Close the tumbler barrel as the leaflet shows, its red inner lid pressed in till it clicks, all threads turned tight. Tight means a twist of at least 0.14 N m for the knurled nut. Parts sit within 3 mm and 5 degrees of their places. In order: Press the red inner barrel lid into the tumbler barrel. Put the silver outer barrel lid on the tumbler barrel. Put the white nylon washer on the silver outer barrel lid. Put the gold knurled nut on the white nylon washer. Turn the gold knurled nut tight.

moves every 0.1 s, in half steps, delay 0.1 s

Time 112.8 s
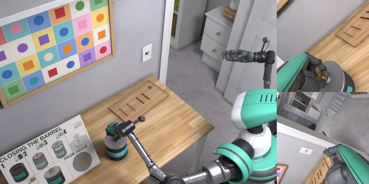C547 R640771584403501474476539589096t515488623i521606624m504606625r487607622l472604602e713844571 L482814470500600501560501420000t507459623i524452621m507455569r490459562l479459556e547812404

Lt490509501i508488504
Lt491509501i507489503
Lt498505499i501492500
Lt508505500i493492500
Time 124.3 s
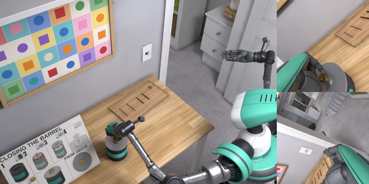C547 R640771584403501474477539589096t515488623i521606624m504606625r487607622l472604602e713844571 L482815471500600501560500420011t515472625i516435625m506456569r490459562l478460556e547813404

Lt501502500i499498500m500500503l501500502
Lr500500502
Lt502499500i499501500m500500502l500500502
Lt501494499i500506499
Lt501487498i502513498r500500501
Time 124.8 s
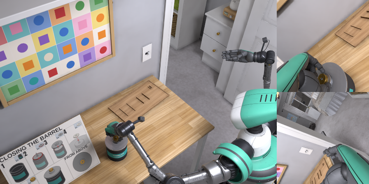C547 R640771584403501474477539589096t515488623i521606624m504606625r487607622l472604602e713844571 L482815471500600501560500420014t517474624i515434625m506457572r490459565l478460559e547813404

Lt500484497i502516497m500499501
Lt497488498i502514497r500500501
Lt496489497l501500501
Lt496491497i503509496m500500501r500500501
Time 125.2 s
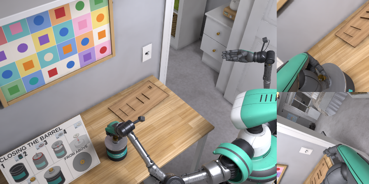C547 R640771584403501474477539589096t515488623i521606624m504606625r487607622l472604602e713844571 L482815471500600501560501420001t516466624i517443624m506456573r490459566l478460560e547813404

Lt496491498i503508497
Lt496492498i503504498
Lt496493499i503503500
Lt496492499i503503500
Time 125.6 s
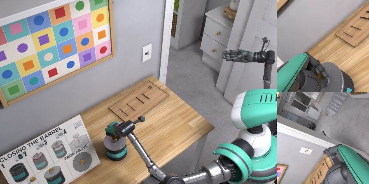C547 R640771584403501474476539589096t515488623i521606624m504606625r487607622l472604602e713844571 L482814471500600501560501420000t513460623i521449622m506456574r490459567l479460560e547813404

Li502504499
Lt497493499i501504499
Lt490507501i506492503
Lt488510501i508489503
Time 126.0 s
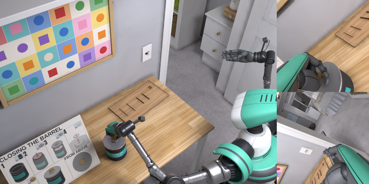C547 R640771584403501474476539589096t515488623i521606624m504606625r487607622l472604602e713844571 L482814471500600501560501420000t510457624i525450623m506456574r490459567l479460560e547813404

Lt489510501i507489503
Lt496508500i501492501
Lt505508499i493492500
Lt512505499i487493500
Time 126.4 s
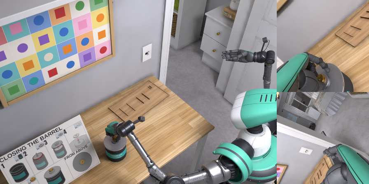C547 R640771584403501474476539589096t515488623i521606624m504606625r487607622l472604602e713844571 L482815471500600501560500420012t504473625i528437625m506456574r490459567l479460560e547813404

L500500500t513502499i486495500
Lt509498499i492502499
Lt504491498i498510498
Lt501485497i501515497
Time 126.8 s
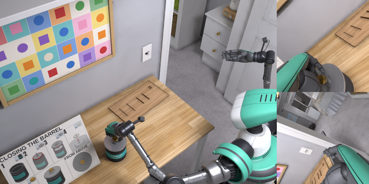C547 R640771584403501474477539589096t515488623i521606624m504606625r487607622l472604602e713844571 L482815471500600501560501420010t517472624i516436625m507456574r490459567l479460560e547813404

Lt498487498i502514497
hold
Lt496495499i502505498
Lt496495499i502503499
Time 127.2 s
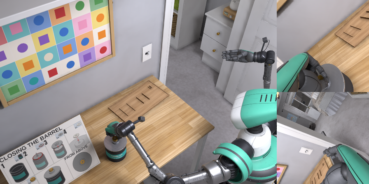C547 R640771584403501474477539589096t515488623i521606624m504606625r487607622l472604602e713844571 L482815471500600501560500420000t516462623i518449622m507456574r490459567l479460560e547813404

Lt495494498i503502499
Lt495493498i503503499
Lt495493499i503504499
Lt495493499i502504499
